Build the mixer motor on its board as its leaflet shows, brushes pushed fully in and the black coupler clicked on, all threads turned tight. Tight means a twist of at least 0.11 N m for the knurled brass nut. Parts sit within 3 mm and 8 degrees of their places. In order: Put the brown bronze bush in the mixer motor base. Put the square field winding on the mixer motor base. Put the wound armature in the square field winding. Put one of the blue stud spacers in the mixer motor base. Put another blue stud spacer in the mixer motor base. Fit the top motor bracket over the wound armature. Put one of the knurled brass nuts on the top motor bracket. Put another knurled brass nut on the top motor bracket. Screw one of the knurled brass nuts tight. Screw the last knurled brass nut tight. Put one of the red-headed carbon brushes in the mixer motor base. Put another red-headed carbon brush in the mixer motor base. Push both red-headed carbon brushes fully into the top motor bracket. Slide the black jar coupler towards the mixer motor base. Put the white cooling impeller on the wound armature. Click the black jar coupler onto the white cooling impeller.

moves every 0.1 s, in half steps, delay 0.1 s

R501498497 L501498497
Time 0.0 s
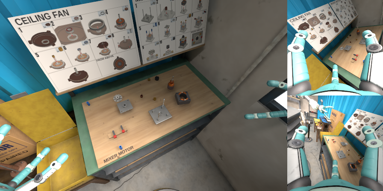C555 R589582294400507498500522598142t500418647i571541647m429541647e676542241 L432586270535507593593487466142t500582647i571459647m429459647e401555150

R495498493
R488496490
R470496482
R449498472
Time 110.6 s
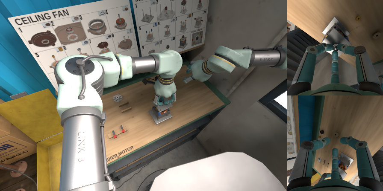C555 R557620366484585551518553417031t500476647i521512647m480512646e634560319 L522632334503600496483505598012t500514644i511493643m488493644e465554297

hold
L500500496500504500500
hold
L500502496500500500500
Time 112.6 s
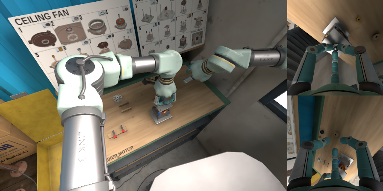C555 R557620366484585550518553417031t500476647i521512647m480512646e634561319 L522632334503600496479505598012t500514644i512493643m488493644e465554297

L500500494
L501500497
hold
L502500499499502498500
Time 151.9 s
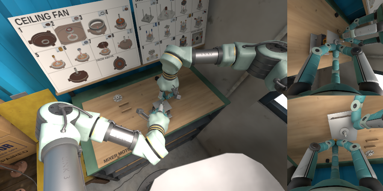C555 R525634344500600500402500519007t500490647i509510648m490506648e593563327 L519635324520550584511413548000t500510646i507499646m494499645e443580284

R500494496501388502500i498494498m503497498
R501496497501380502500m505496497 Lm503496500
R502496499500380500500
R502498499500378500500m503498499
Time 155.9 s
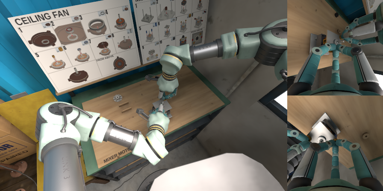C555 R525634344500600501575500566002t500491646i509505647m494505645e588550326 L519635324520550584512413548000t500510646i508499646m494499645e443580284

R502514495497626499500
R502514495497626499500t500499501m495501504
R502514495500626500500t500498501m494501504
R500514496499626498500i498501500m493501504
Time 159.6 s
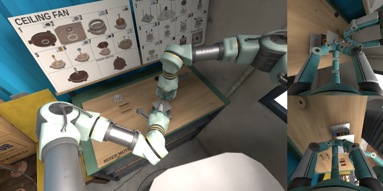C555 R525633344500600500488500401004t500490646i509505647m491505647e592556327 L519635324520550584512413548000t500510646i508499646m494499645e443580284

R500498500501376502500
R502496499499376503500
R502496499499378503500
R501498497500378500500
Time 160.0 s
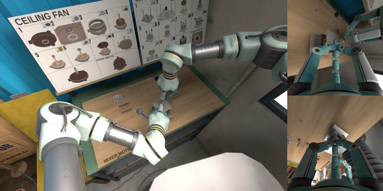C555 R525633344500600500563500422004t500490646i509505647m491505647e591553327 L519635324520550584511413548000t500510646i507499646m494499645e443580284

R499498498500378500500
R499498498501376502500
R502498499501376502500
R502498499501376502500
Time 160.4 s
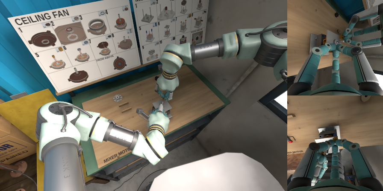C555 R525633344500600500600500490004t500490646i509505647m491505647e590550326 L519635324520550584511413548000t500510646i507499646m494499645e443580284

R502498499500378500500
R502498499498378501500
R502498499498378501500
R501498497501376502500
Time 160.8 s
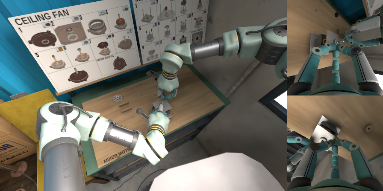C555 R525633344500600500576500564004t500490646i509505647m491505647e589548326 L519635324520550584511413548000t500510646i507499646m494499645e443580284

R501498497501376502500
R501498497501376502500
R502498499500378500500
R500498500500378500500
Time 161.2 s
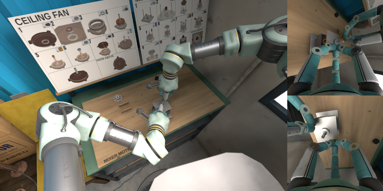C555 R525633343500600500507500600004t500490646i509505647m491505647e589547326 L519635324520550584511413548000t500510646i507499646m494499645e443580284

R500502500500402500500
R501512497498442501500
R501518497
R501518497
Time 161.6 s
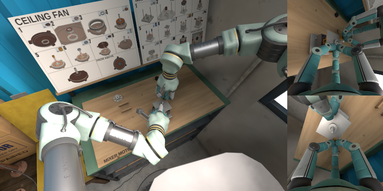C555 R525634344500600500447500585004t500490646i509505647m491505647e588546326 L519635324520550584511413548000t500510646i507499646m494499645e443580284

R501516497500524500500
R503516497499568498500i500502500
R503516497499604498500m501502501
R502514495499622498500i499502500
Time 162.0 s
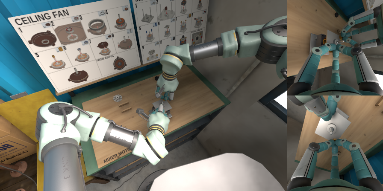C555 R525635344500600500459499591003t500490646i509504647m493504645e588548326 L519635324520550584512413548000t500510646i508499646m494499645e443580284

R502514495499626498500t500502499i495499498m502500500
R502514495498626501500t500507496i489495494m507496496
R502514495498626501500t500511494i484492490m512493492
R502512495499626498500t500511494i483492490m512492492
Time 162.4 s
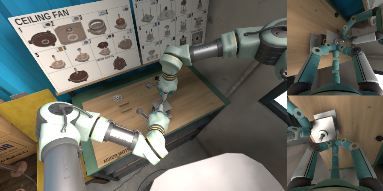C555 R525635344500600501535499594001t500491645i509504646m494504644e588549326 L519635324520550584512413548000t500510646i507499646m494499645e443580284

R504512494499626498500t500513493i481490488m513492491
R504510494499626498500i481489487m514491490
R504510494497626499500
R503510492497626499500i482489488m513492491
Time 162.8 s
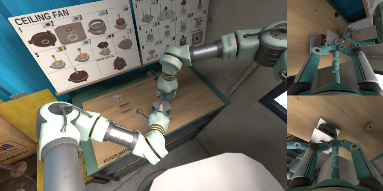C555 R525635344500600501592500540000t500492645i508505646m496503643e589551326 L519635324520550584511413548000t500510646i507499646m494499645e443580284

R503510492497626499500m512492491
R503510492497626499500t500512493
R501510491497626499500
R501510491497626499500t500511494i483490489m512492492
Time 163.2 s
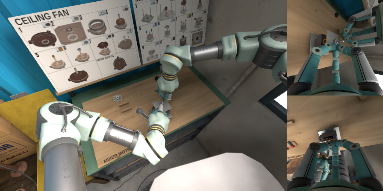C555 R525635344500600501592501462000t500492645i508505646m496503643e590553326 L519635324520550584512413548000t500510646i508499646m494499645e443580284

R499510492499626498500
R499510492499624498500
R498510494500624500500
R498510494498626501500m511493492
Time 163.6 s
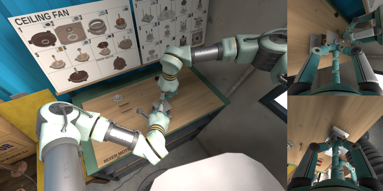C555 R526635344501600501537501407000t500492645i508505646m497503644e591556327 L519635324520550584512413548000t500510646i508499646m494499645e443580284

R498510494498626501500
R497510497498626501500i484491490m510493493
R497510497500626500500t500510495
R497510497500626500500
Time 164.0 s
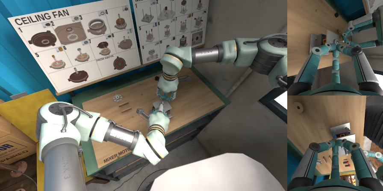C555 R526635344500600500459500409000t500492645i508504646m497503644e592559327 L519635324520550584512413548000t500510646i508499646m494499645e443580284

R497510499500626500500
R497510499500626500500m509494493
R500510500499626498500i485492491
R500510500500626500500t500510495
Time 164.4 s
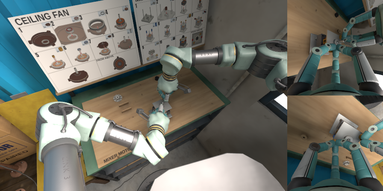C555 R525635343500600500406500466000t500492645i508504646m496503644e593563327 L519635324520550584512413548000t500510646i508499646m494499645e443580284

R500510500500602500500m509494494
R500510500502560499500t500509495
hold
Rm508495494
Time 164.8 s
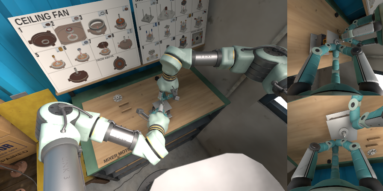C555 R525635343500600500404500528000t500492645i508503646m496503644e593567327 L519635324520550584512413548000t500510646i508499646m494499645e443580284

hold
R503508501m509494494
R503496501t500510495
R503484501500494500500i484492490m510494493
R503482501500458500500
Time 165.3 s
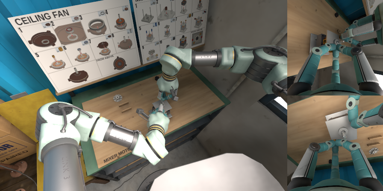C555 R525635343500600500405500530000t500492645i508504646m496503644e593567327 L519635324520550584511413548000t500510646i508499646m494499645e443580284

R503484501501416502500i485492491m509494494
R501494497501386502500t500498501i501502501m496502503
R501496497501378502500
R499498498500376500500
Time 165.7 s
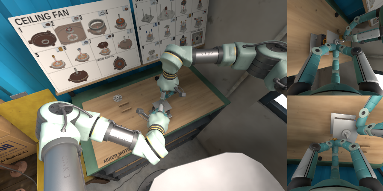C555 R525633344500600500401500486000t500492646i507503646m495503644e593563327 L519635324520550584512413548000t500510646i507499646m494499645e443580284

R501498497500378500500
R500498500498378501500
R502498499498378501500
R502498499501376502500
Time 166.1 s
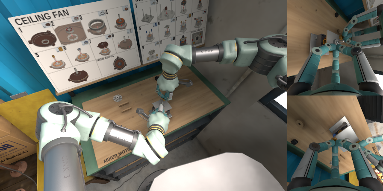C555 R525633343500600500441500420003t500491646i508505646m492505647e592559327 L519635324520550584511413548000t500510646i507499646m494499645e443580284

R501498497501376502500
R502498499501376502500
R502496499500378500500
R502498499500378500500
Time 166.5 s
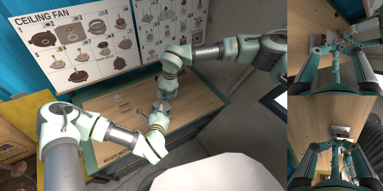C555 R525633343500600500517500401003t500491646i508505646m492505647e591555327 L519635324520550584512413548000t500510646i507499646m494499645e443580284

R501498497498376501500
R499498498499376503500
R501498497499376503500
R501498497501378502500
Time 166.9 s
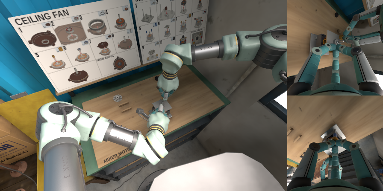C555 R525633344500600500582500443003t500491646i508505646m492505647e590552326 L519635324520550584511413548000t500510646i507499646m494499645e443580284

R502498499500378500500
R500498500500378500500
R500498500501376502500
R501498497501376502500
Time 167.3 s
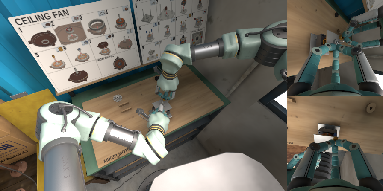C555 R525633344500600500598500519003t500491646i508505646m492505647e589550326 L519635324520550584512413548000t500510646i507499646m494499645e443580284

R501496497499376503500
R502496499498378501500
R502498499500378500500
R501498497500376500500
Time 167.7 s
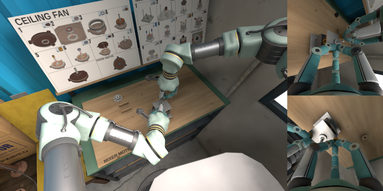C555 R525633344500600500555500584003t500491646i508505646m492505647e589548326 L519635324520550584511413548000t500510646i507499646m494499645e443580284

R501498497501376502500
R502498499499376503500
R502500499498384501500
R502508499500422500500
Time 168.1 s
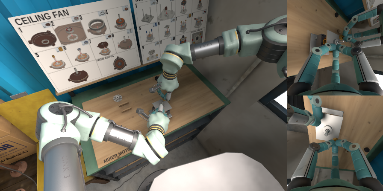C555 R525633343500600500478500598003t500491646i508505646m492505647e588547326 L519635324520550584511413548000t500510646i507499646m494499645e443580284

R499516498500464500500
R501520497
R501516497500506500500
R503516497500544500500
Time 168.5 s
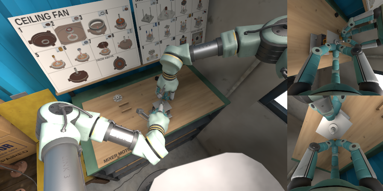C555 R525634344500600500446500584002t500491646i508504646m492504646e588547326 L519635324520550584512413548000t500510646i507499646m494499645e443580284

R503516497499586498500
R503516497499616498500i501502501
R503516497497624499500i501502502m499502502
R502516495497626499500i501503502
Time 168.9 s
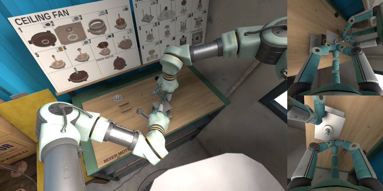C555 R525635344500600501487499599002t500490646i508503645m492503645e588548326 L519635324520550584511413548000t500510646i508499646m494499645e443580284

R502516495497626499500
R502516495499626498500i501503502m499503502
R502516495499626498500i501503502
R503516497499626498500m499502502
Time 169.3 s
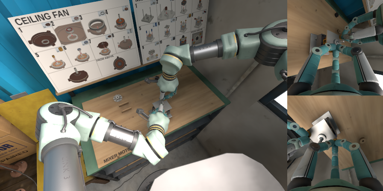C555 R525635344500600501562500579002t500490646i508504646m492504646e588550326 L519635324520550584512413548000t500510646i508499646m494499645e443580284

R503516497498626501500i501503502
R503516497498626501500
R503518497499626498500m498502502
R502518495499626498500i502503502
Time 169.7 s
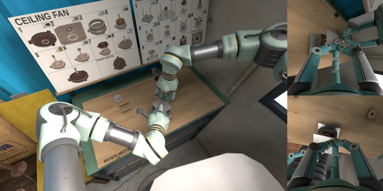C555 R525634344499600501599501510003t500490646i508505646m493505646e590552326 L519635324520550584512413548000t500510646i508499646m494499645e443580284

R502518495499626498500m498501502
R504518494497626499500
R504518494497626499500
R502518495499626498500i501504503m497501503
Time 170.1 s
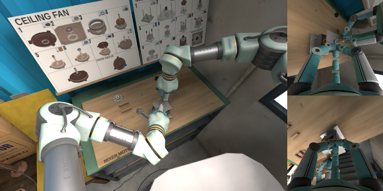C555 R525634344500600501577500436002t500490646i509504646m493505646e590554327 L519635324520550584512413548000t500510646i508499646m494499645e443580284

R502516495499626498500m496502503
R502518495500626500500
R503518497500626500500
R501518497499626498500m495503502
